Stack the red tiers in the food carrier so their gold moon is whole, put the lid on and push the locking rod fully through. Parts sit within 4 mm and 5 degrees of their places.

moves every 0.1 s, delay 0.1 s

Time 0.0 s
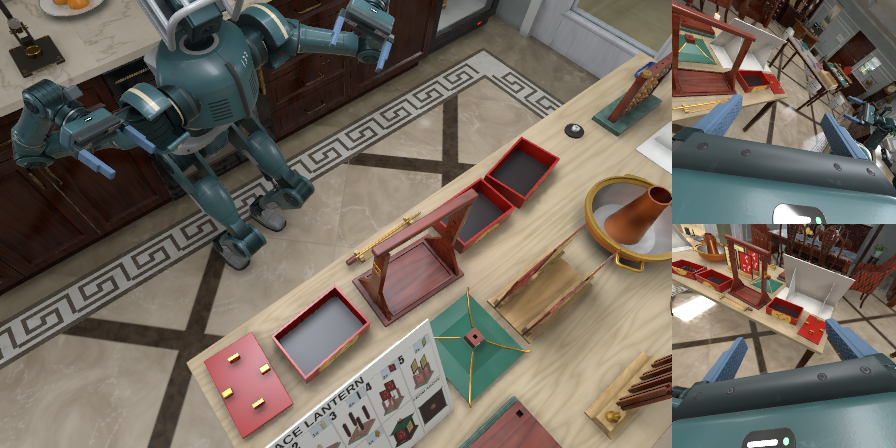C559 R390679395581536453466463414110e300717436 L508668460471529409411457514110e522720542

hold
R500498500 L500498500
R500493500e500493500 L500493500e500493500
R500487500e500486501 L500487500e500486500
R500481500e500481500 L500481500e500481500
R500476500e500476498 L500476500e500476499
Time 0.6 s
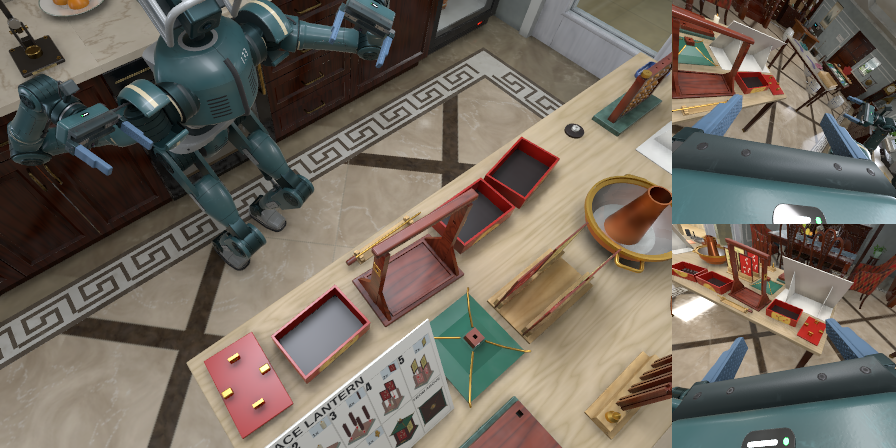C559 R390673395581536453466463414110e300711436 L508662460471529409411457514110e522714541

R500475500e500475498 L500474500e501475499
R500479500e500479499 L500479500e500479499
R500480500e500480499 L500480500e500480500
R500481500e500481499 L500481500e500481500
R500484500e500484500 L500485500e500485500
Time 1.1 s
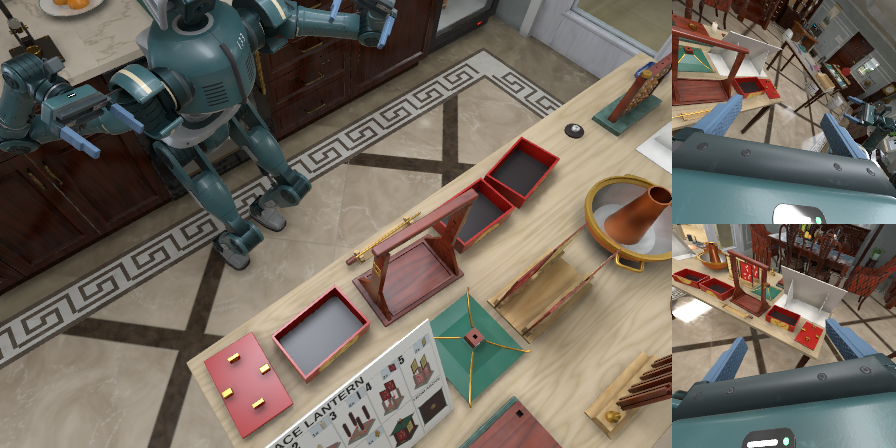C559 R390661395581536453466463414110e300699435 L508650460471529409411457514110e523702541

R500484500e500485500 L500485500e500485500
R500484500e500484500 L500483500e500484500
R500485500e500485501 L500485500e500485500
R500485500e500484501 L500485500e500485500
R500484500e500485500 L500484500e500484500
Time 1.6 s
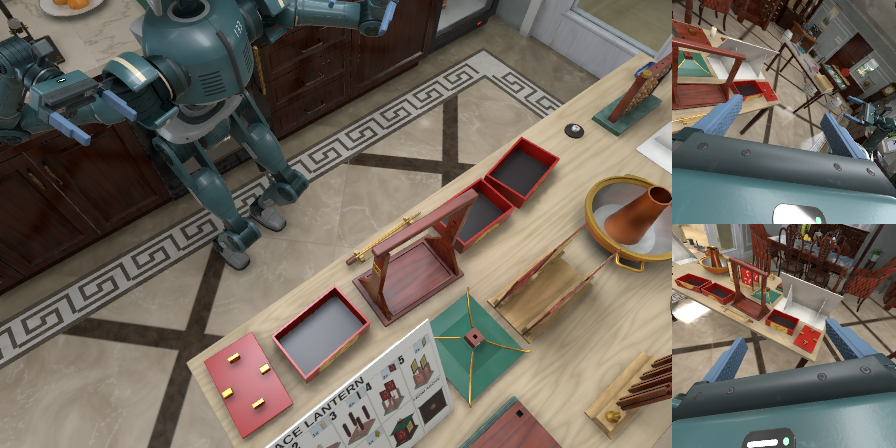C559 R390652395581536453466463414110e300690435 L508641460471529409411457514110e522694541

R500483500e500484500 L500483500e500483500
R500483500e500483500 L500483500e500483500
R500484500e500484501 L500484500e500484501
R500486500e500486502 L500486500e499486502
R500491500e500490503 L500491500e499490502
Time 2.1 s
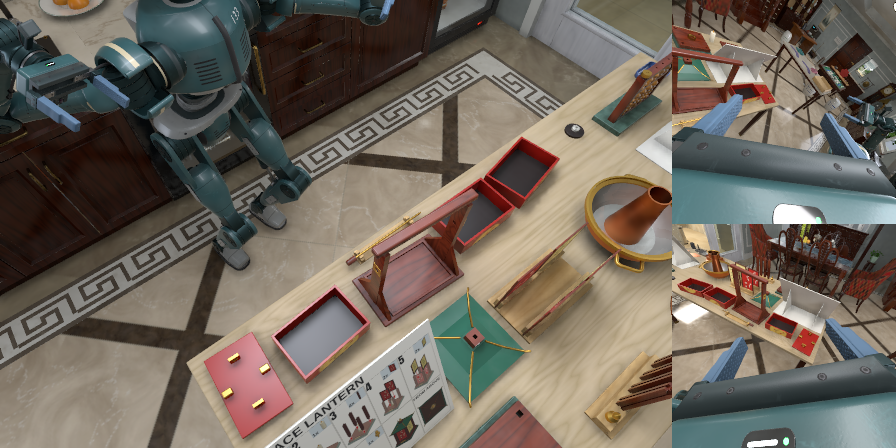C559 R390643395581536453466463414110e300681435 L508632460471529409411457514110e522685541

hold
hold
hold
B505503495
B515508485
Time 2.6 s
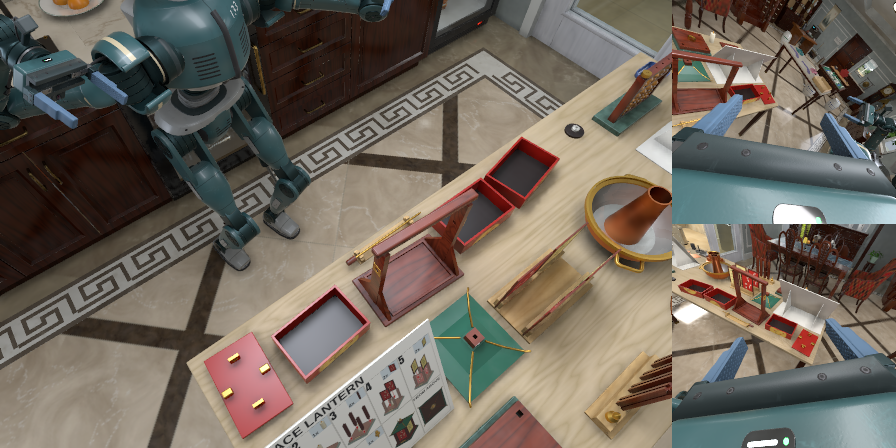C559 R390643395580536453466463414110e300680436 L508631459471529409411457515110e523684541

B527514472
B538520461
B547524453
B553526447
B554526446
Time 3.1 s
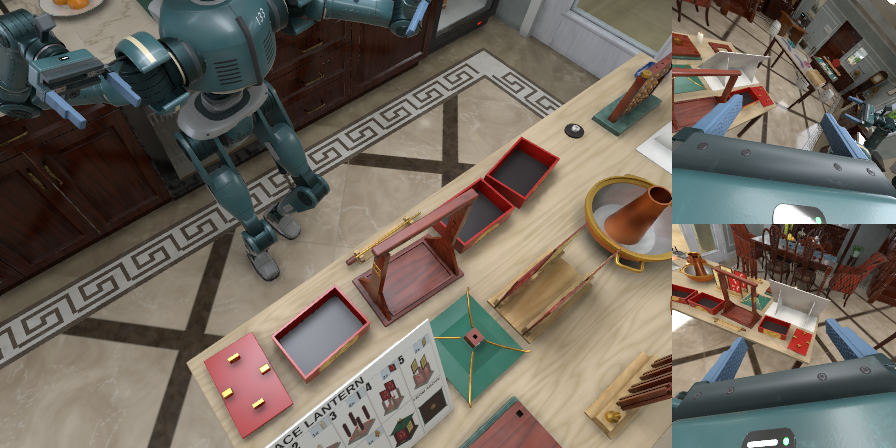C559 R398642393572536441453463420110e315680447 L524632438457529414414457528110e551684516

B552526447
B547524451
B540520459
B530515469
B518509481
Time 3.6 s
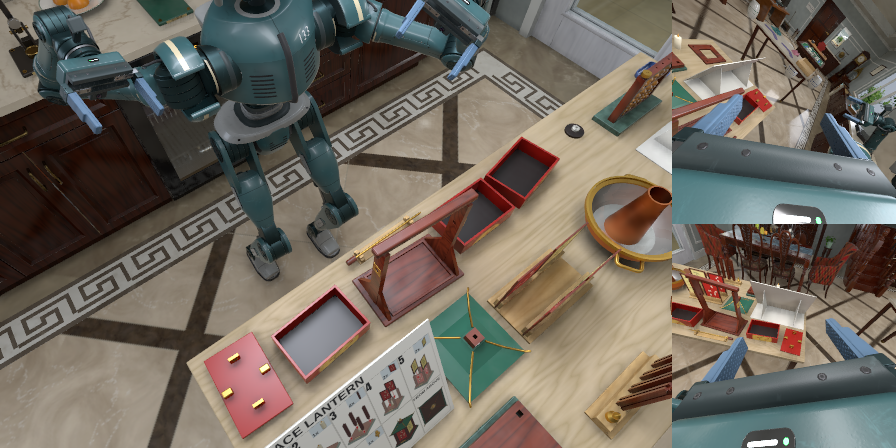C559 R406643388561536429440463429110e334680456 L538632411443529423420457542110e578684484

hold
hold
hold
hold
hold
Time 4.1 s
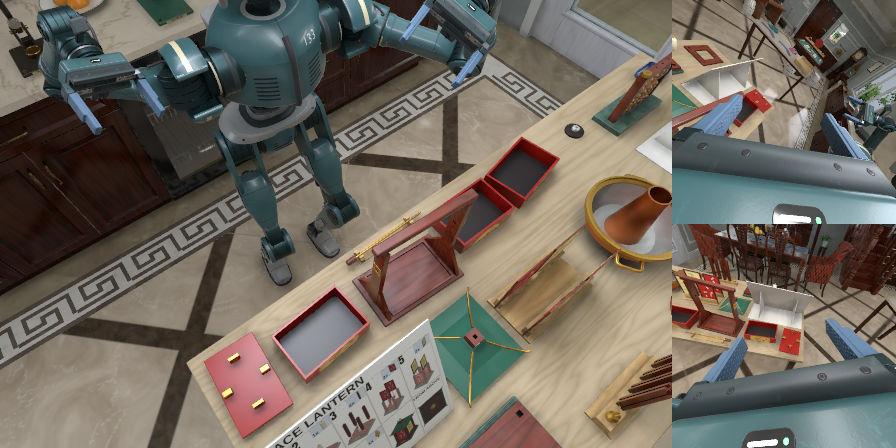C559 R406643388560536429439463430110e335680457 L538632410443529423421457543110e579684482

hold
hold
R506504495501498501500e498499488 L508505499500499498500
R513508488501496503500e497494481 L518511497500498496500
R523515478502493505500e496487474 L531518495501497493500
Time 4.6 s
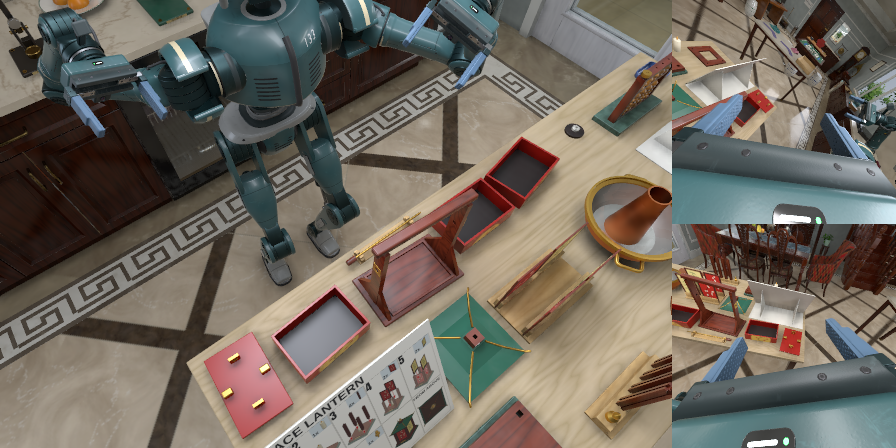C559 R409644386562538431442462428110e334679453 L542634409444530423419460542110e580685483

R530521472503490506500 L541525494501497490500
R533525470504488507500 L546528495501497489500
R533526470504487508500 L547530496501496489500
R532529470504487508500 L546531497502496488500
R531532471504487508500 L546532499503497488500
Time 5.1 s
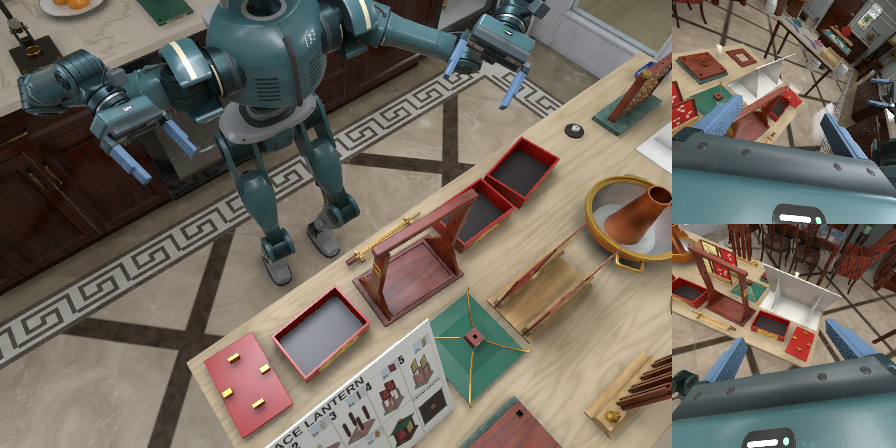C559 R426658369569551449465462414110e334669431 L566649407457543420410476536110e581688492

R530533472504486508500 L545533501503498489500
R529535473505486509500 L544534504503498489500
R528537474505486509500 L542535507504499489500
R526538475505485509500 L541536510505500489500
R524540477505485509500 L539537513506501489500
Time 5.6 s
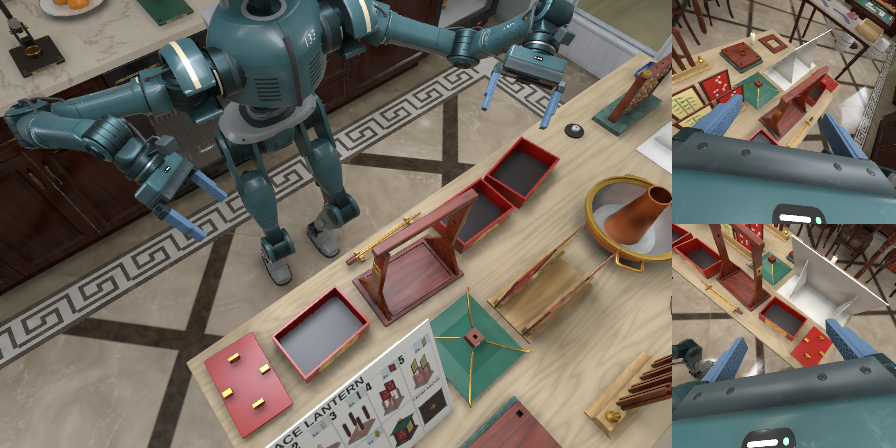C559 R442677354570567474497467406110e343668405 L590668410468556423406493534110e582690499

R523542479504485509460 L537538516507501490500
R521543480504485509460 L535539520507502491500
R519543482505485510460 L534539523507503491500
R517543483505485510460 L531538525508504491500
R517544483504485510460e535512471 L529539528508504492500e499503511
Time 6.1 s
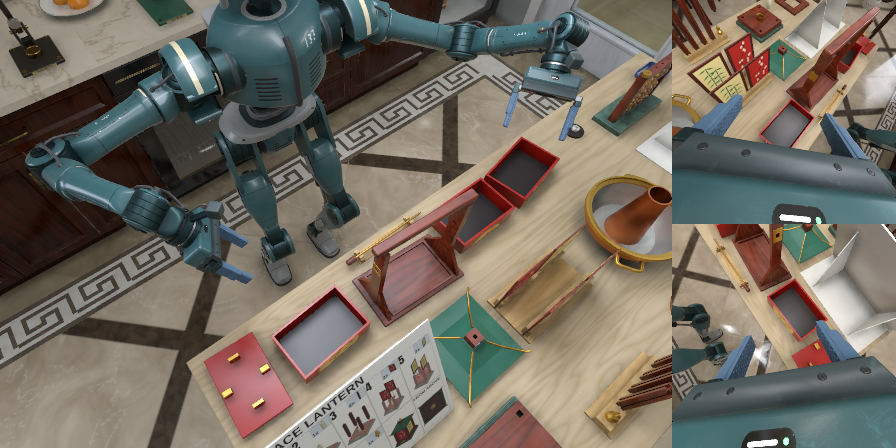C559 R454701344561580501530478407077e360675384 L609689422476570433408505539110e582691507

R517544483504486509460e536511474 L527539530508505493500
R516542483504486509468 L525538532508506494500
R516545485505486509500 L522537535509507494500
R517546487504486509500 L521536537509507495500
R518548492503488508500 L518535539509508496500
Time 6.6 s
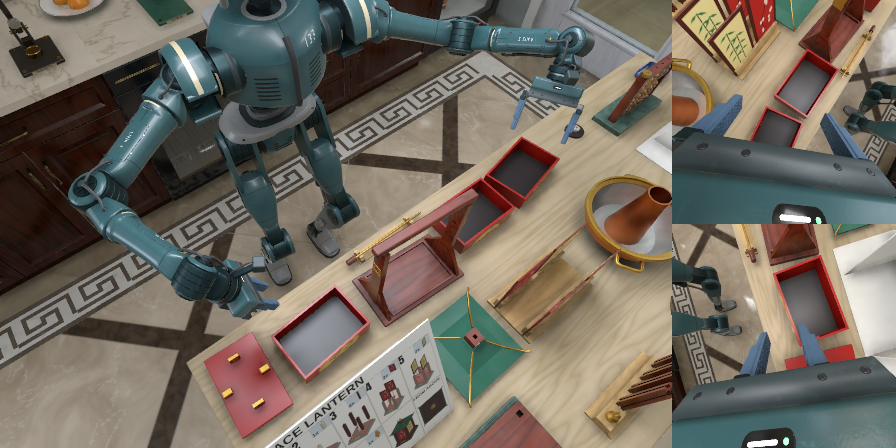C559 R463726335543587523557494418036e383683372 L622710440477582448414508551110e581691514

R518547497502491506500 L516534541509508497460
R516545502501495504500 L513534542509508498460
R515541506501498502500 L510535541508509498460
R511530507500499501500 L505541534507508499460
R507517505 L501546524506506499460
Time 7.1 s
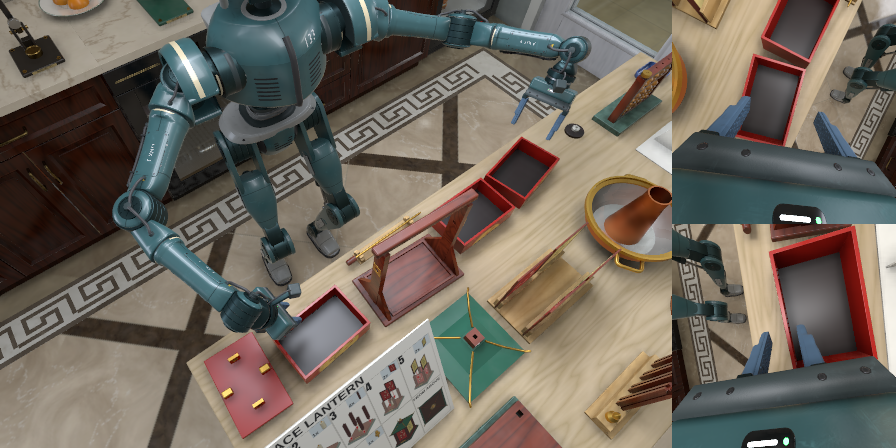C559 R472748336534589530565501424036e397691369 L629730462473590465424502565081e580692520

R503508502 L496547511505504499460
L492542500503503499464
R500500500 L493531495
L495519496
L497508498
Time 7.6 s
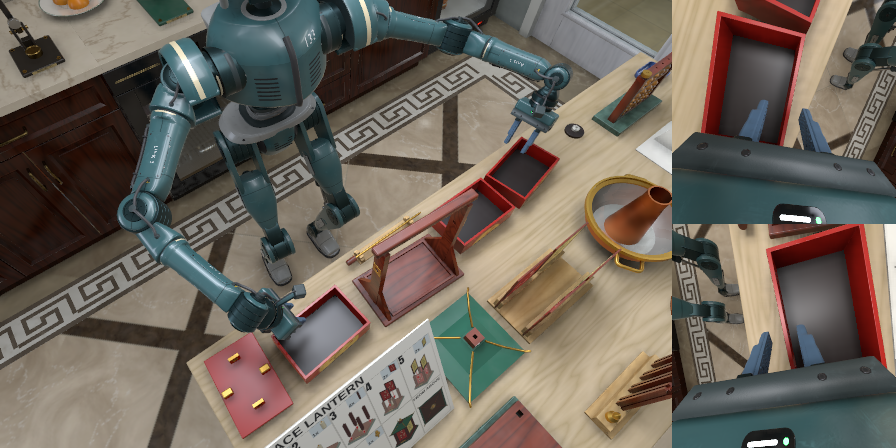C559 R472750337534589529565500424036e397692370 L626750464472591470427500568036e578698521

L499502499
hold
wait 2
L495506500500499501500
L491513500
L490520497
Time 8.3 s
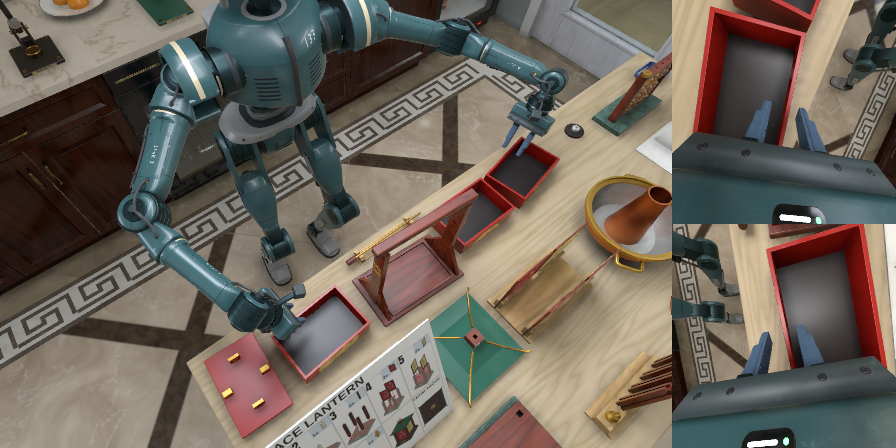C559 R472750337534589529565500424036e397692370 L624753463472591470426500568036e577699522

L492523494
L493521494
L495515496
L498507497
L499503499
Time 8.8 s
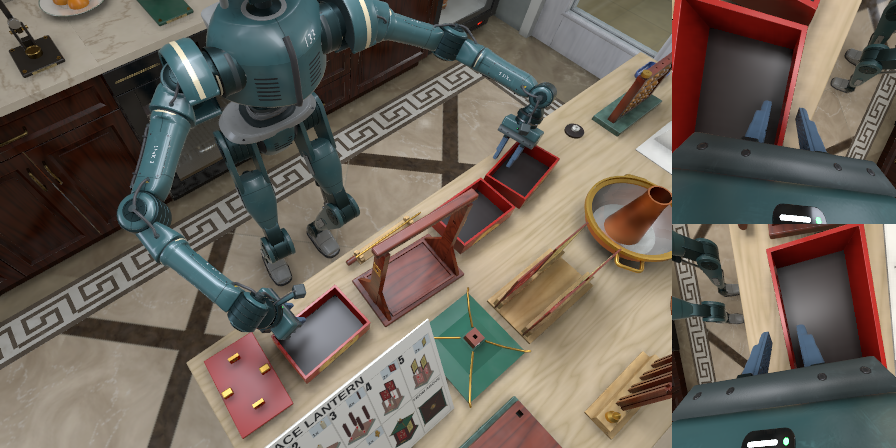C559 R472750337534589529565500424036e397692370 L620762461472591470426500568036e576702521

hold
L500500500500500500464
hold
L500500500
hold
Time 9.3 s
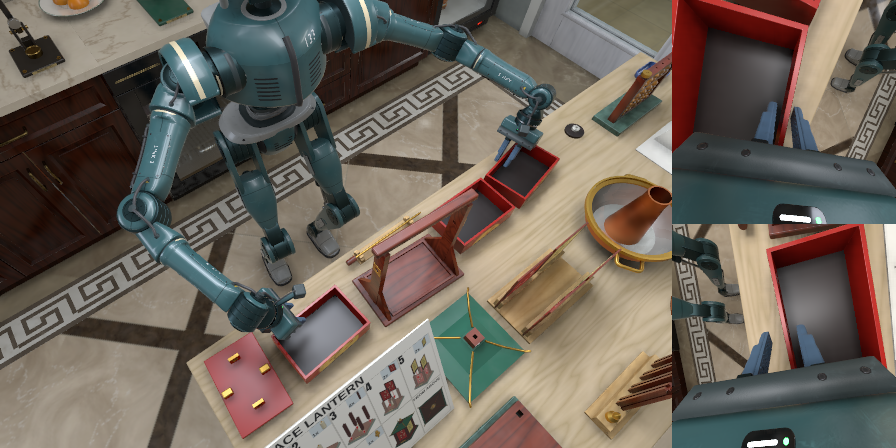C559 R472750337534589529565500424036e397692370 L620762461472591470426500568012e576703521

hold
hold
hold
hold
L500492500
L500481500
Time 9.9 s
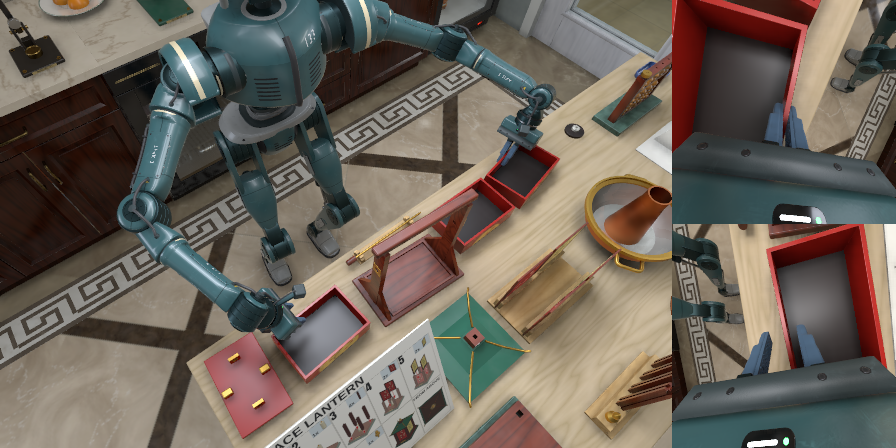C559 R472750337534589529565500424036e397692370 L620761461472591470426499568006e576702522

L501467500
L500459500e503488507
L494459497
L486468493500502500500
L475480487500504500500
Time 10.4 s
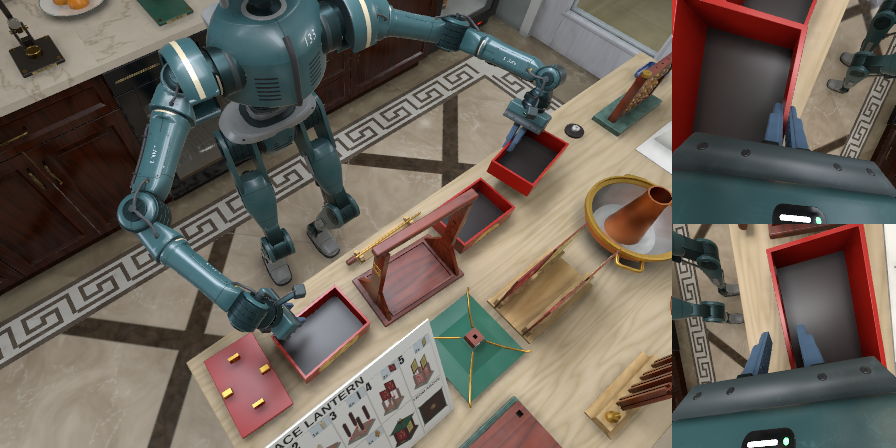C559 R472750337534589529565500424036e397692370 L617743459472591471427499568006e577696525

L465490481500505500500
L457497478499506500500
L454499476499506500500
L454499476499506500500
L454500475499506501500
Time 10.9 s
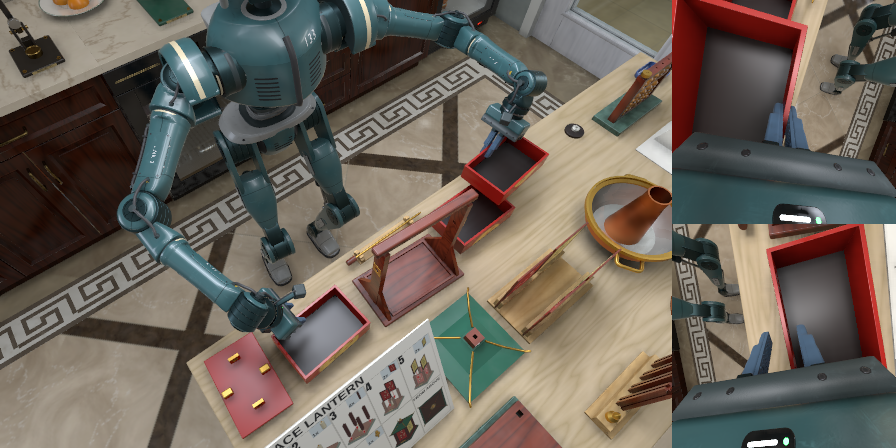C559 R472750337534589529565500424036e397692370 L595740448469592474435499576006e576697527

L454499475499506501500
L454499476499506500500
L455500476499506500500
L455500475500506500500e497518478
L455500474500504500500e495520474
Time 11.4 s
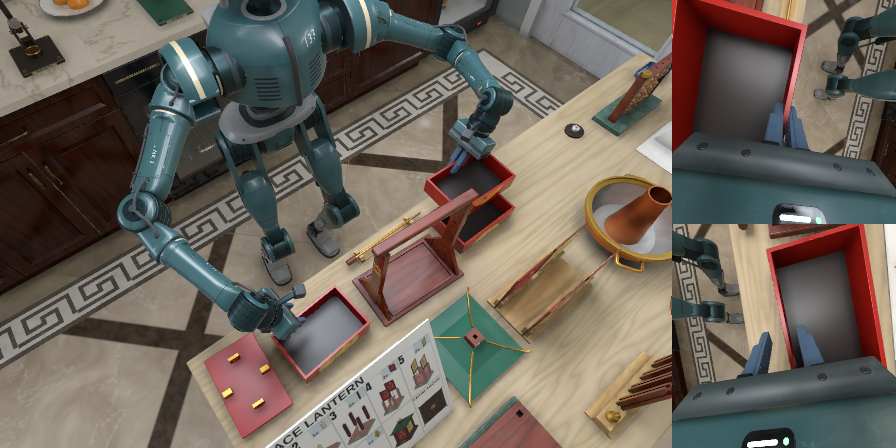C559 R472750337534589529565500424036e397692370 L570741434466592478444499583006e575705519

L456500473499502500500
L456501472
L457502471
L457502471
L457501472
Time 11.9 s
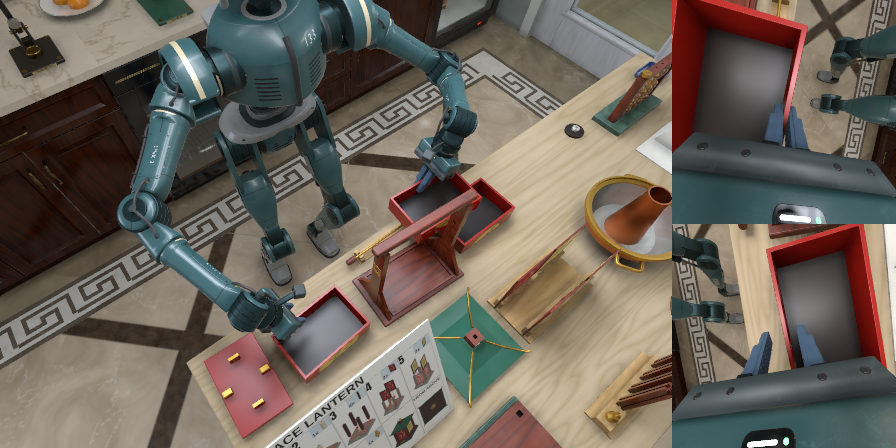C559 R472750337534589529565500424036e397692370 L546742419466592479445499584006e571714502

L457501472
L458502472
L461502474
L464501477e483509470
L474500483e486507479
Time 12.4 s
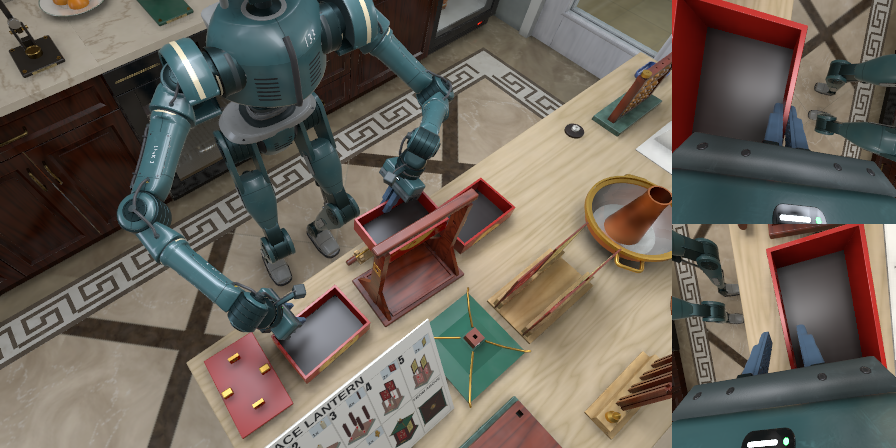C559 R472750337534589529565500424036e397692370 L524743404466592479445499584006e563719483

L485499490
L494499496
L498500499
hold
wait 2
L505501495
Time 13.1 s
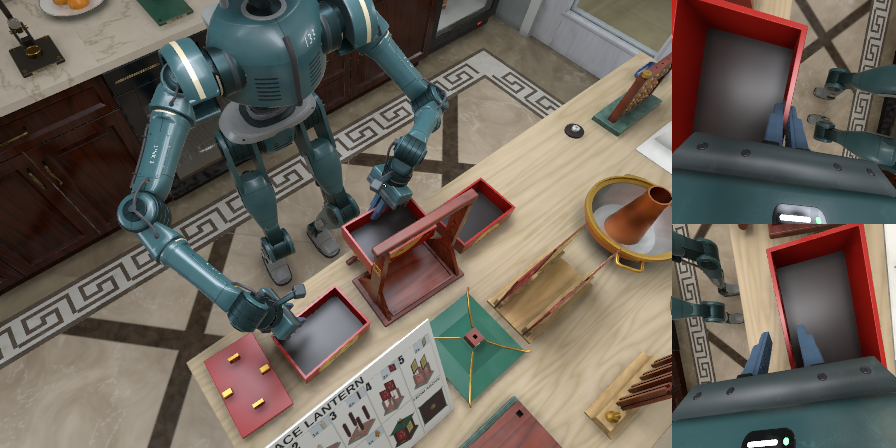C559 R472750337534589529565500424036e397692370 L519743401466591478445499584006e561720479

L510504488
L514510481
L516516476
L517518473
L517518474
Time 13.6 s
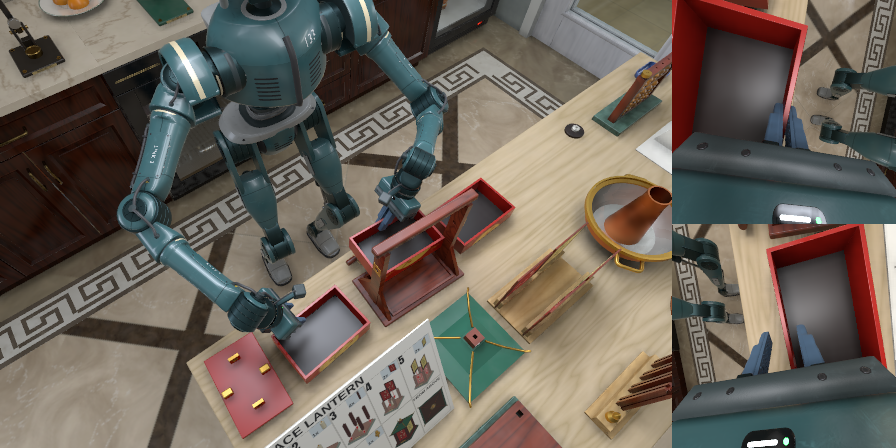C559 R472750337534589529565500424036e397692370 L526749392465591479445499584006e559719474

L515515476
L513513479
L511508484
L508505489
L504502494
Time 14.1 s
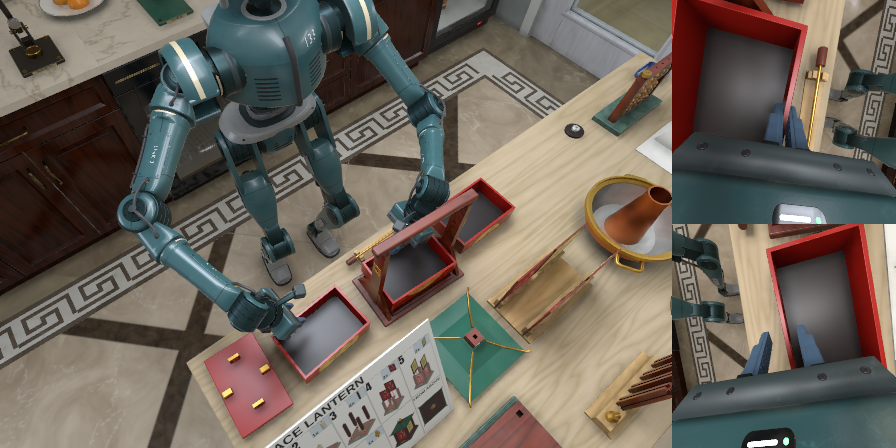C559 R472750337534589529565500424036e397692370 L533757381465591479445499584006e556716467

hold
L500499500
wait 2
L501500500
L501502501
L500503501
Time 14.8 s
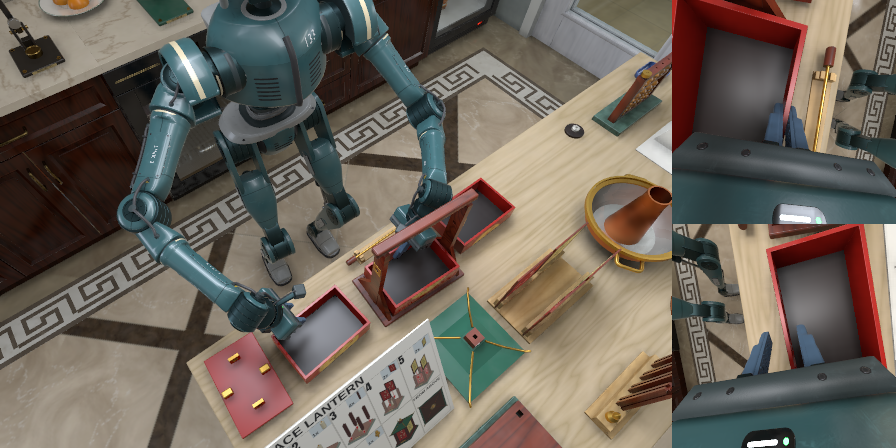C559 R472750337534589529565500424036e397692370 L534757380466591478445499584006e556716467

L500503500
L500503499
L500503500
L500502500
hold
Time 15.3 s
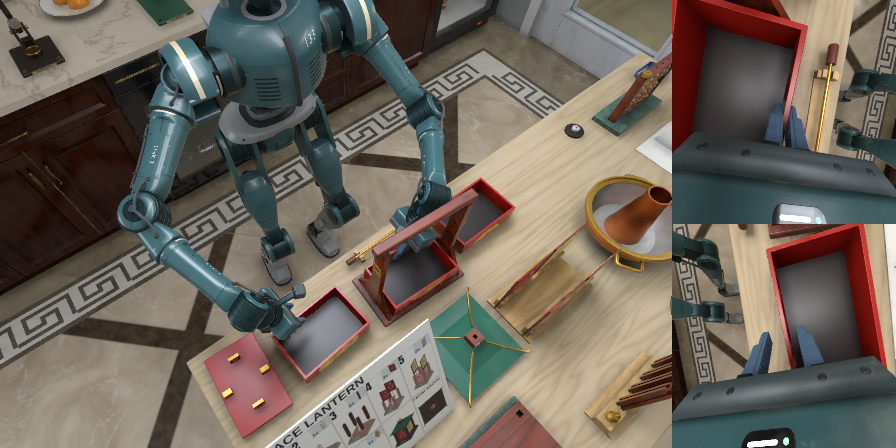C559 R472750337534589529565500424036e397692370 L534759380466591478445500584006e556717467

hold
hold
hold
L500501500500500500539
hold
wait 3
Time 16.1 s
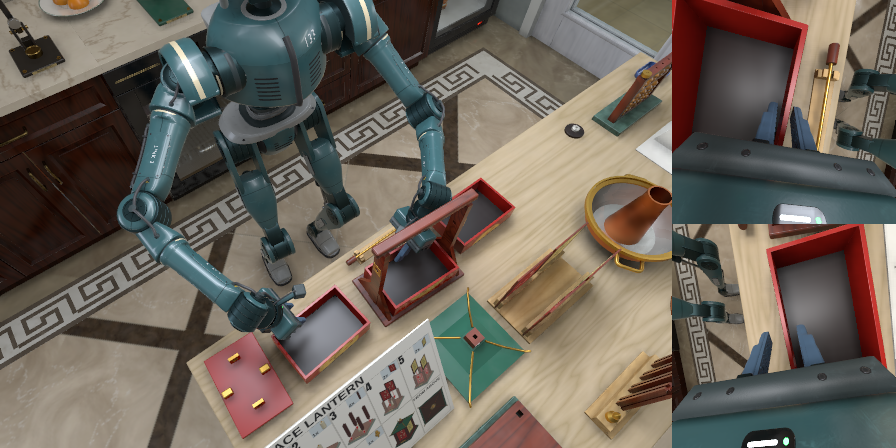C559 R472750337534589529565500424036e397692370 L534759380466591478445499584029e556717467

hold
hold
hold
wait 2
R505504504500500499500 L497497505
R510509507 L496493509
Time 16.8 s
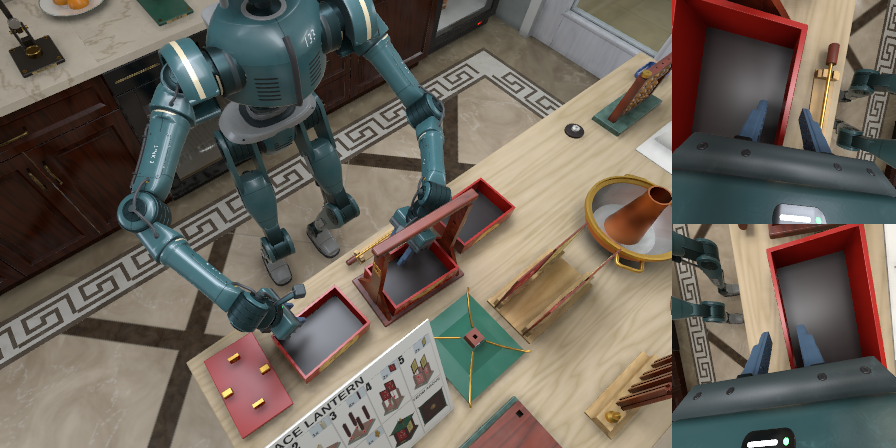C559 R473750337534589529565500424036e397693370 L534759381466591478445500584045e556717468

R511516509499500499500 L499484509e504501506
R510521509 L503476506
R508519507 L505472506
R506514504500500500464 L506472509
R503507502 L503481517500500501500
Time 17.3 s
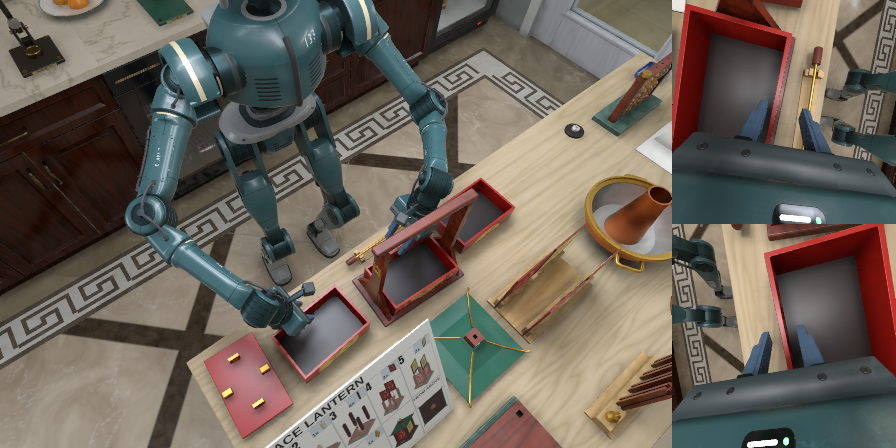C559 R478759341535589529565499424034e400697371 L534748385466591478445500584045e560715470

L501491526
L506496533500499501500
L515497536500499501491
L527498535500500501500
L537497530499500501500e513496534
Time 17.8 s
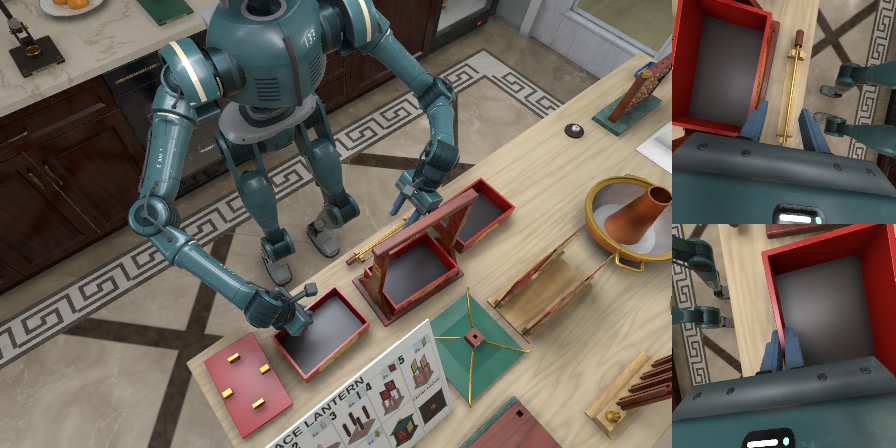C559 R478761342535589529565499424006e400697371 L539743401465591477444500583036e568715487

L542497528e511494532
L543498527500499502500
L544501527500499502500
L544505526499499502500
L543508525499498502500
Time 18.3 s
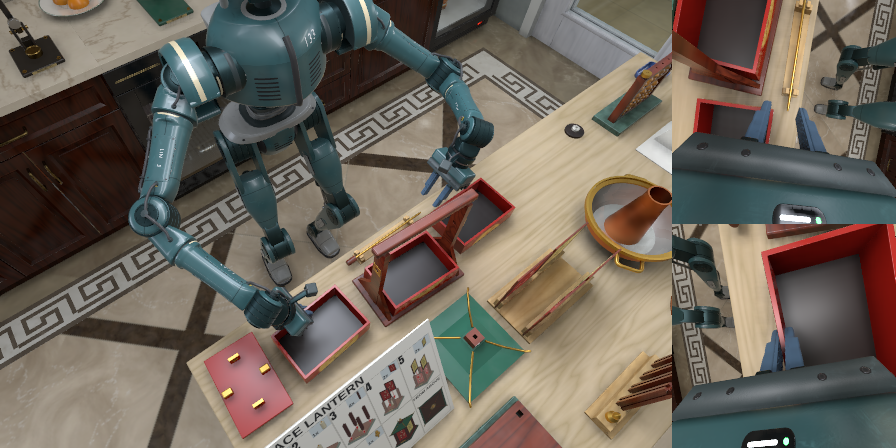C559 R478761342535589529565499424006e400697371 L563743416463589475443499582036e573711504

L543511523498497503500
L539513521498498503500
L534513519499498503500
L525510514499498502500
L516506508
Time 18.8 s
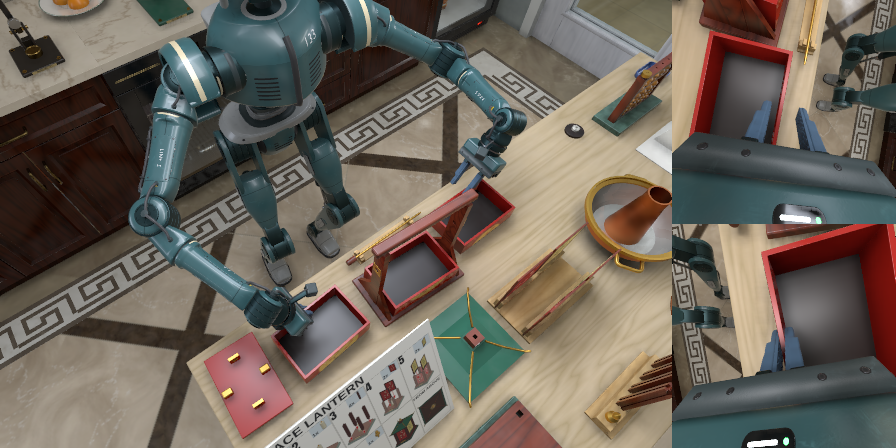C559 R478761342535589529565499424006e400697371 L584749428459586471440498580036e574708512

L507502503
hold
L500500500500500500500
hold
R500498500
R500491500
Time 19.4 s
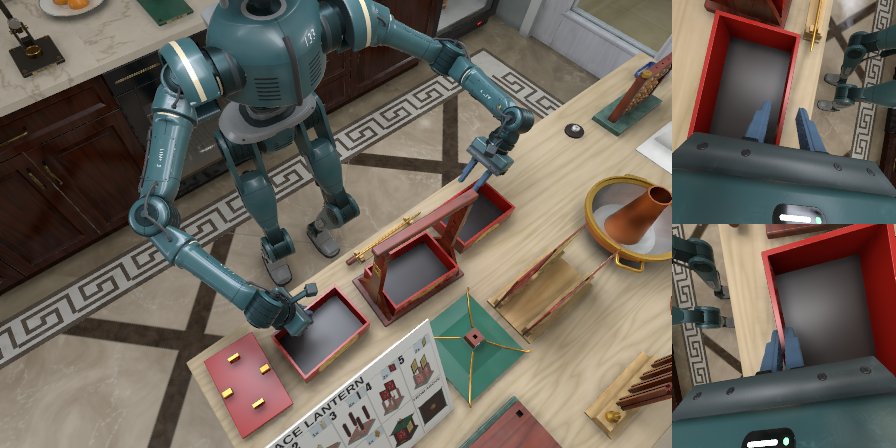C559 R478761342535589529565499424006e400697371 L586750429458586470440499580036e574708512

R500480500
R500467499500500499500
R500457501
R499459509500501500500
R497468518500503500500
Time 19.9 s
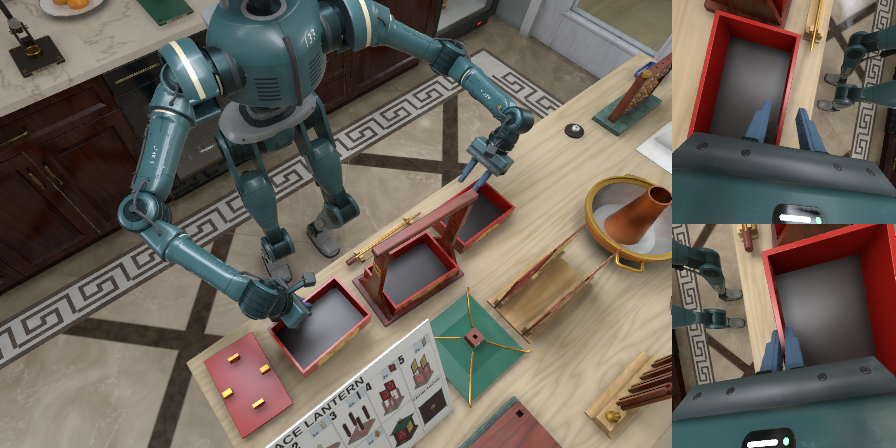C559 R478743343535589529564499423006e396690369 L586750429458586470440498580036e574708512

R495480532500504499500
R494490544500505499500e469493507
R494496550501506499500
R497497549501506499500
R509498544501504500500
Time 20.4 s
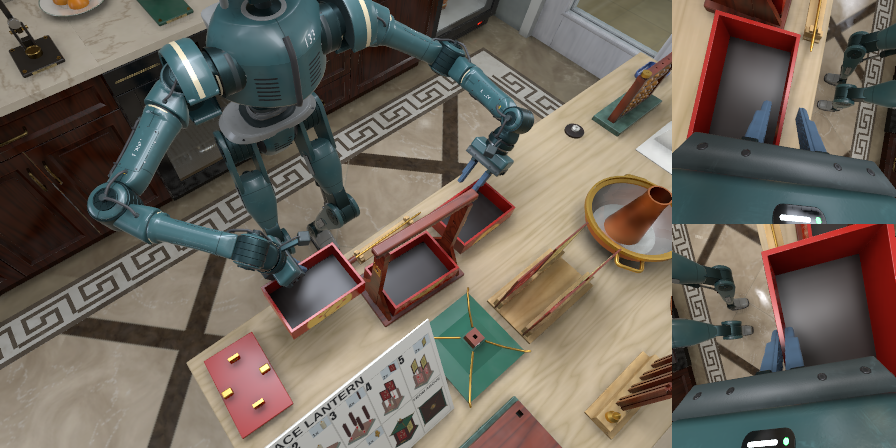C559 R475737366539589525556499417006e382687373 L586750429458586470440498580036e575708512

R523499539500503500500
R536499534
R542499530
R545499529
R545499528e546505494
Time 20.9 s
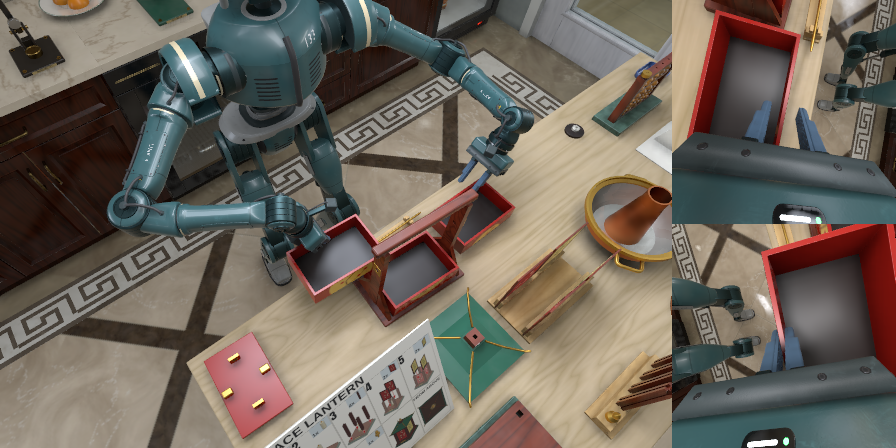C559 R494737385539589524554500416006e398691369 L586750429458586470439498580036e575708512

R546499529e548502496
R545499528
R543499527
R538498523 L500500500
R528499517
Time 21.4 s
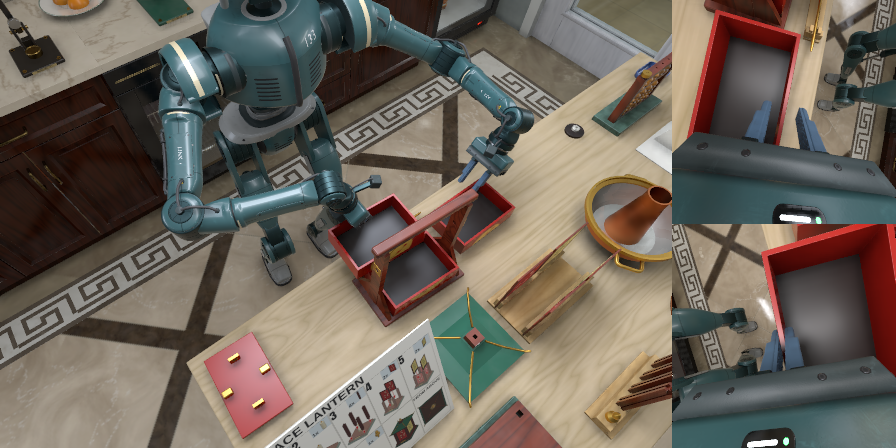C559 R518737400539589524554500416006e423693370 L586750429458586470439498580036e575708512

R517499510499500499500
R507499504
hold
hold
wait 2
R503501495
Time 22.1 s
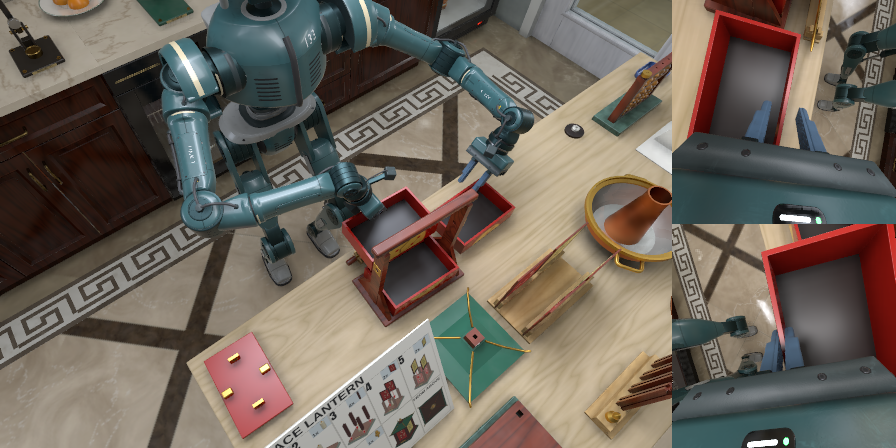C559 R523737402539589524554499416006e428693371 L586750429458586470440499580036e575708512

R508502489500500500500
R513504481
R516506475
R517507472
R517507473499500500500
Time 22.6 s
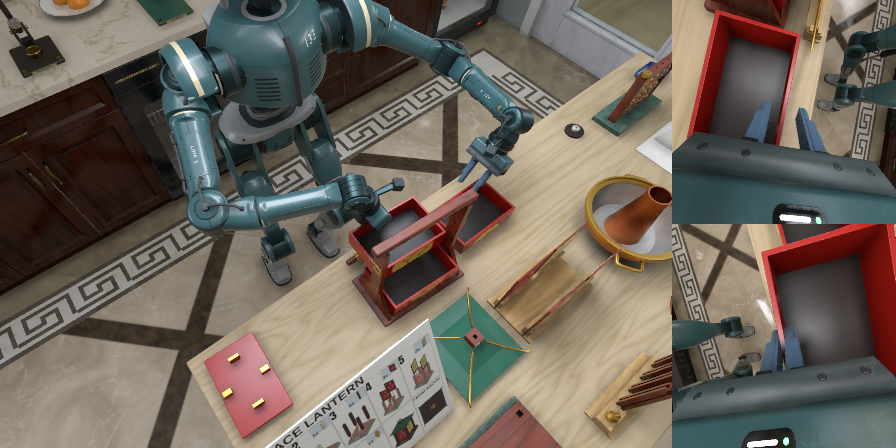C559 R529739393539589525554500416006e433693372 L586750429458586470440498580036e575708512

R516505475
R514503479
R510502484
R507501489
hold
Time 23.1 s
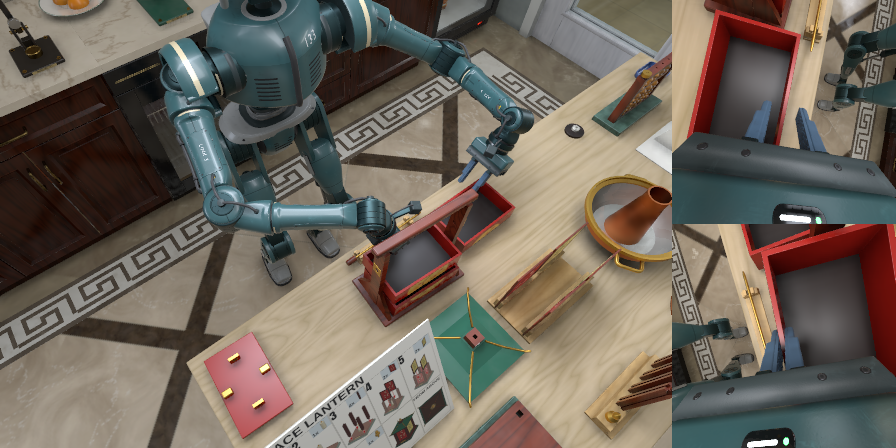C559 R536742382538589525554500416006e440693375 L586750429458586470440498580036e575708512

R501499498
hold
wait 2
R500501500
R500502501500500500500
R500503501
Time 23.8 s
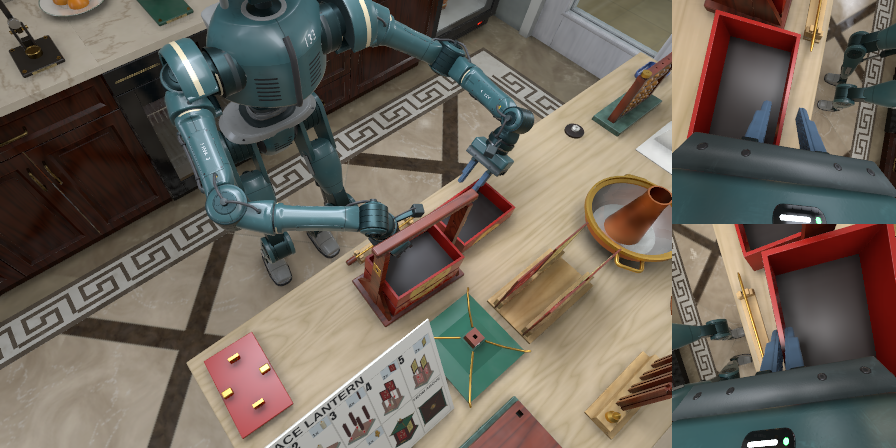C559 R536743381538589524554500416006e440693375 L586750429458586470440498580036e575708512

R500503500
R500504500
R500504500
hold
hold
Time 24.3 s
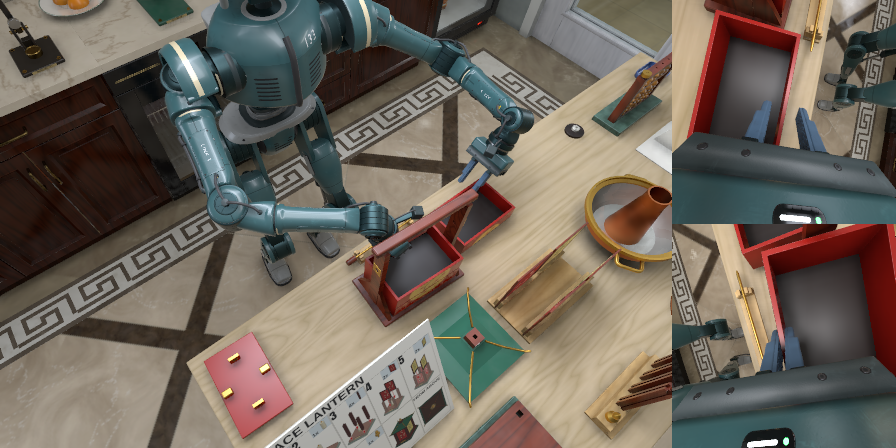C559 R537745381538589524554500416006e441694375 L586750429458586470440499580036e575708512

hold
hold
hold
R500500500500500500539
hold
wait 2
